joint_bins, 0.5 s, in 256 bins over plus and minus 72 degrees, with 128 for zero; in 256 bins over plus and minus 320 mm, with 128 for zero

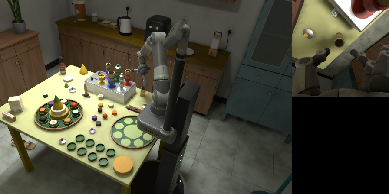R joints 51 35 6 102 -27 48 0, 429 -428 1019, -4 -11 -99, 66 -75 5, 64, tips 0 -45 176, 30 123 159, 0 42 178, -30 122 159. Torso joints 871. Base. Camera -352 1101 2133, 35 -72 -60, -87 -49 8

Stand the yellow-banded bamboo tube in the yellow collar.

127 136 125 129 129 118 134 106 128 128 128 128 128 128 128 128 128 128 128 128 128 128 128 128
